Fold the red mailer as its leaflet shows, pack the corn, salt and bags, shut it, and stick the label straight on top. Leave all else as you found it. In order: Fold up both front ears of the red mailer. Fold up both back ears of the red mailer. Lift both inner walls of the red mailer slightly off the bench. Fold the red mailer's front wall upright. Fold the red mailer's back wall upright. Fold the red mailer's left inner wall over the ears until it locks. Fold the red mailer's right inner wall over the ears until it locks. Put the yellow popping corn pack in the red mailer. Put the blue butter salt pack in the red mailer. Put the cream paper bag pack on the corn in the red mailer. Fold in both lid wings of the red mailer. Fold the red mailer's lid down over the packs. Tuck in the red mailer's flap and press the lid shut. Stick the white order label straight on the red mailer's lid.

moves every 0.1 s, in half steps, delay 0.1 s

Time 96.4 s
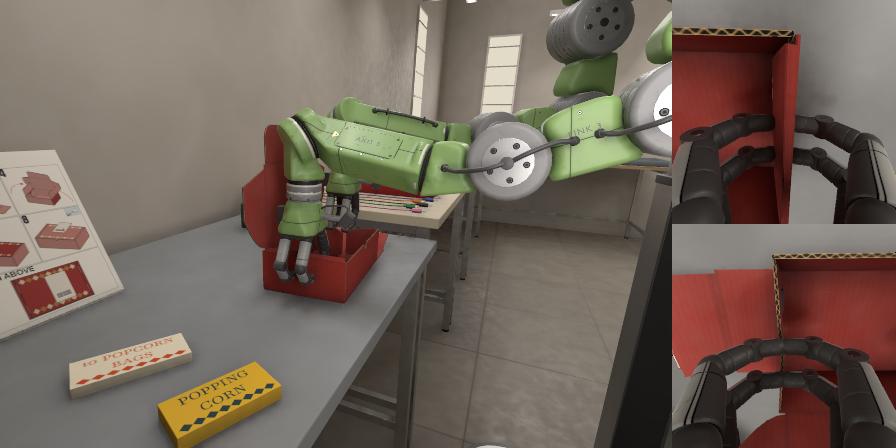C516 R505564457496600502468500405000t519495629i518505629m482504627r482493627e583508450 L488572403500600501466500406011t518512627i518485629m482485629r482512627e557514370

Lr500487494
Li500516490m500516490r500487493
Lt500493496m500517489r500486492
R513536499 Li500517489
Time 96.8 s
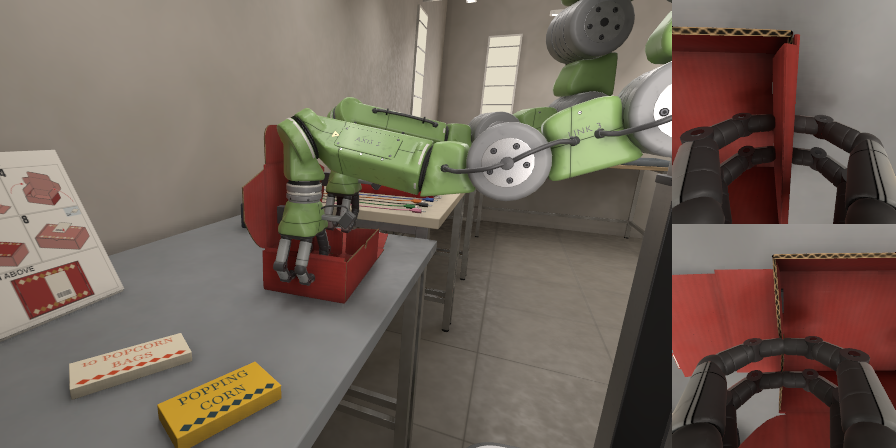C516 R505564457496600502468500405000t519495629i518505629m482504627r482493627e583508450 L488572403500600501466500406010t518512627i518485629m482485629r482512627e557514370

R516526502496502491500 Li500518488m500518488r500485492
R519518504496504491500 Lt500492496i500519488m500519488
R518510507m500474481 Li500519487m500519487r500484491
R512502508t500514489i500477482m500478483r500524484 L500500500500500500500i500519487m500520487
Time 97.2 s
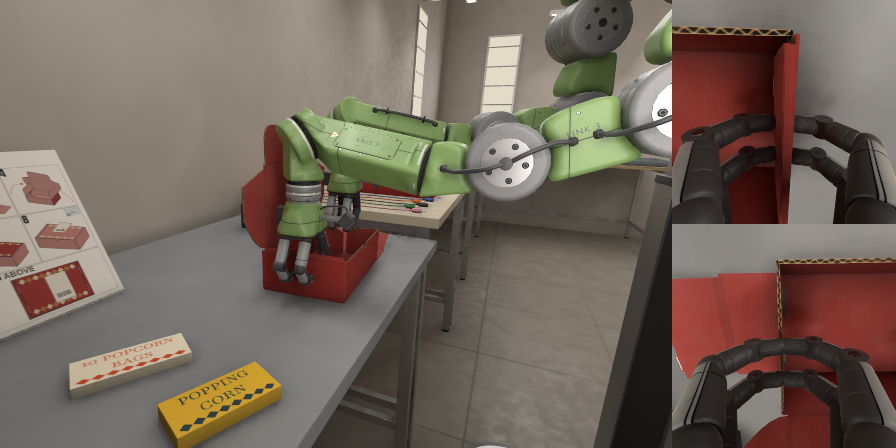C516 R506564458498600501467500406000t518495629i518505629m482504629r482494628e584507450 L487572403500600500466500406010t518511627i518486628m482486629r482512626e557514370

R507494506t500500498i500494494m500495494r500506494 Lt500491495i500520486m500520485r500483490
R504478505t500482501i500517500m500517500r500484500 Lm500521485
R503460503t500477501i500525501m500525501r500476501 Lt500490495i500520485r500482490
R509458520496500502500t500479502 Lt500490494i500521484m500522483r500481489
